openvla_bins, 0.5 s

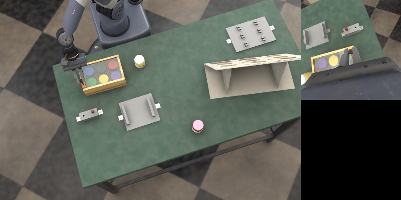R -328 -96 1654, 20 80 56, -96 27 -5, 13. Base. Camera 1652, -5 -33 -94

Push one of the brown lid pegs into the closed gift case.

129 131 137 128 128 128 16 128 128 128
